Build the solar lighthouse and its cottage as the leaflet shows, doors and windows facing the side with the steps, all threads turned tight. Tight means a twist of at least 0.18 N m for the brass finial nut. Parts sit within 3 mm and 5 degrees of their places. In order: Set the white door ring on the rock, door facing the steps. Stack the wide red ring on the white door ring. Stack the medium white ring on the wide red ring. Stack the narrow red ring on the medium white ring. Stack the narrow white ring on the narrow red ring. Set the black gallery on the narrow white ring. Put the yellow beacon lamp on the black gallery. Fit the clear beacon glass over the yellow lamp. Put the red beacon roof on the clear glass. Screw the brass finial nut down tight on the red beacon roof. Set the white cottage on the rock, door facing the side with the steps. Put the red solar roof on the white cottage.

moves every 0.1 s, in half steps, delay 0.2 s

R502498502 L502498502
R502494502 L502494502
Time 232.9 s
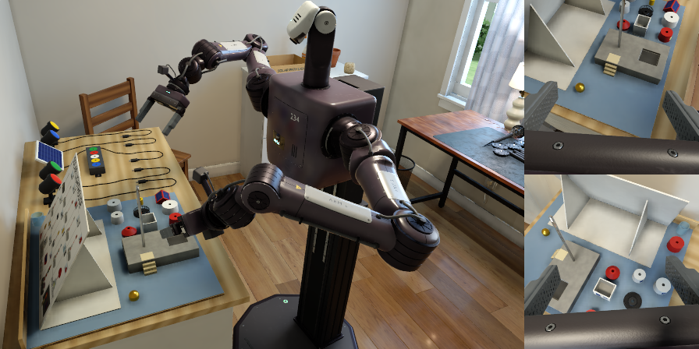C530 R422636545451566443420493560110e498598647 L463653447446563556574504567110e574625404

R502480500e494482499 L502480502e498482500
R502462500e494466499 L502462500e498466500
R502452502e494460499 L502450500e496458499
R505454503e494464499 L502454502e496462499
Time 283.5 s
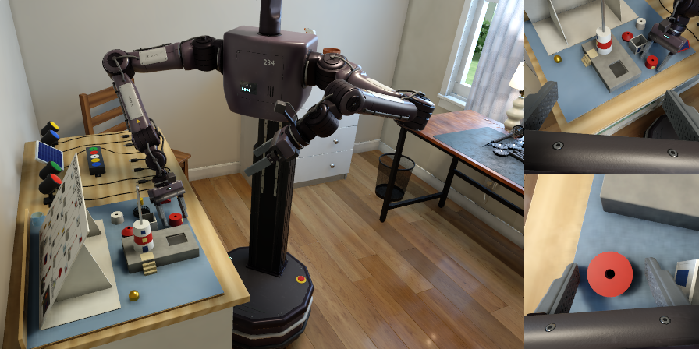C530 R438720540532587463425500434068e384609612 L499636493424563511518504598110e613607529

R500498502500500500460
R500498500500500500460
R502500500500500500460
hold
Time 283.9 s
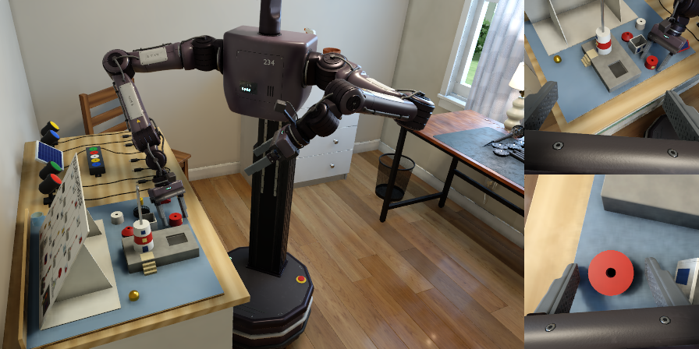C530 R438720540532587463425500434068e384609612 L499635494424563511518504598110e613607529

R501498504
R499498504500500500460
R500498502500500500460
R500498500500500500490
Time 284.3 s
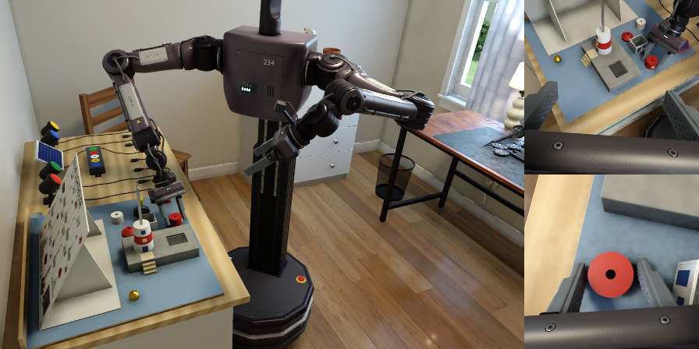C530 R438720540532587463425500434044e384609612 L499636494424563511518504598110e613607529

R500498500500500500490
R500498502500500500490
hold
hold
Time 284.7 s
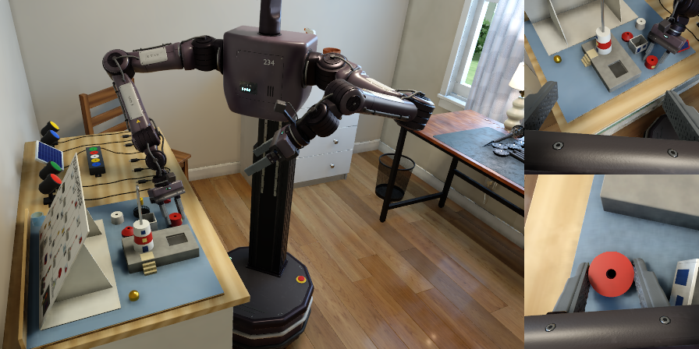C530 R438720540532588463425500434044e384609612 L499635494424563511518504598110e613607529

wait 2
R500476502
R500448500
R499422494500506500500
R495410489500512500500
R490404476500518500500
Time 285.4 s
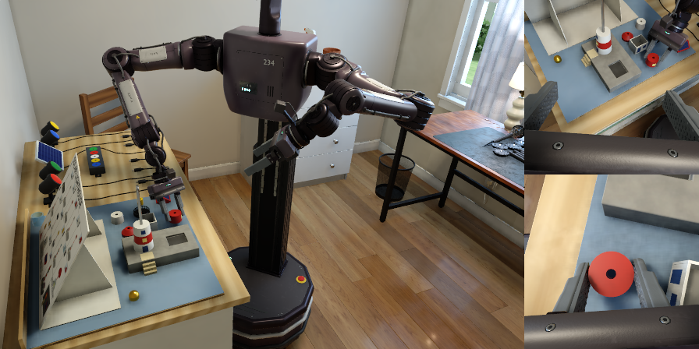C530 R438713539531588463424500435044e382605617 L499636494424563511518504598110e613607529

R488402464500522500500e497466505
R484402458500522500500
R484406455500522500500
R483408453500524500500
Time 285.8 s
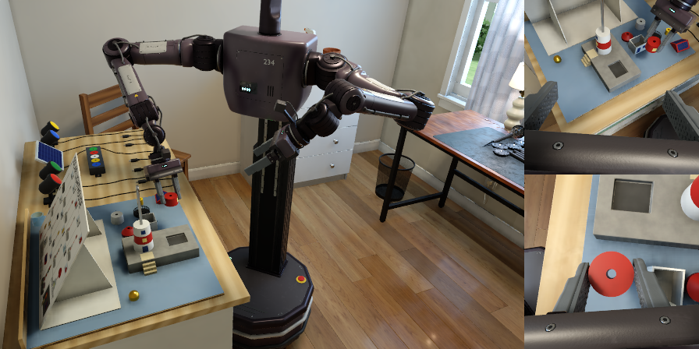C530 R436691533526587459415500447044e382598620 L499635494424563511518504598110e613607529

R483406453500524500500
R481408451500526500500
R479410445500530500500e508466455
R478416441500532500500e511458450
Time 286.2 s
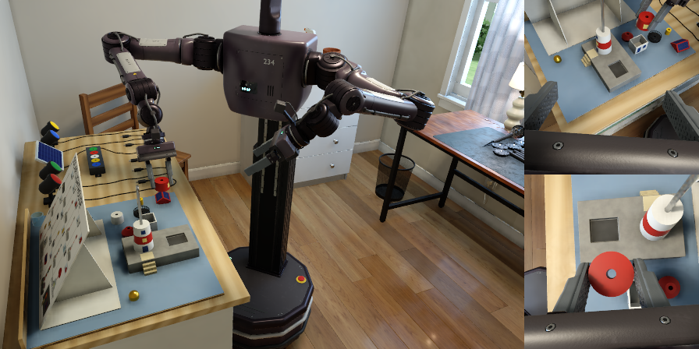C530 R431671523518587455407500463044e382593616 L499636494424563511518504598110e613607529

R476422438500534500500e516462443
R476442440500536500500
R479464443500536500500
R481486451498536500500
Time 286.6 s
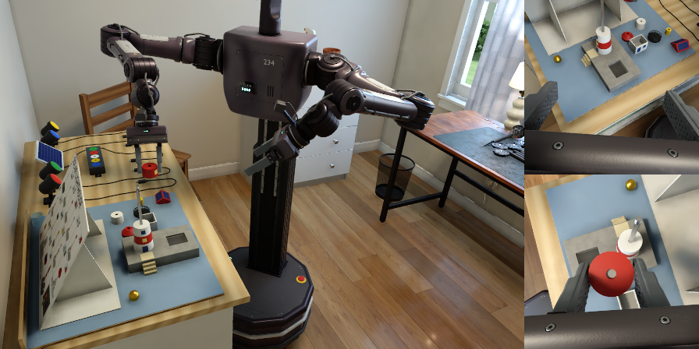C530 R426654509507587452401501487044e385585605 L499635494424563511518504598110e613607529

R485504460498536500500
R488520474500532502500
R490528484500526502500
R494520493500514500500
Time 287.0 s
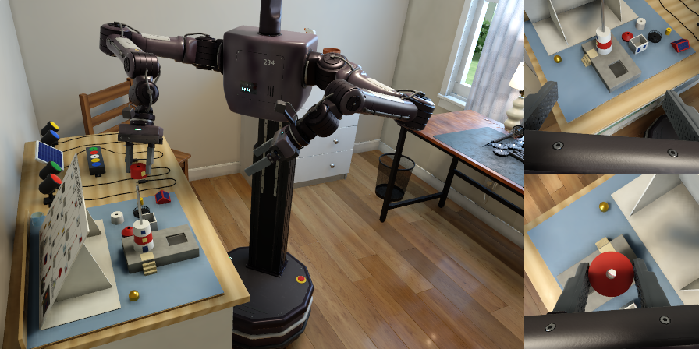C530 R422652499494587452401501514044e389584594 L499636494424563511518504598110e613607529

hold
hold
hold
hold
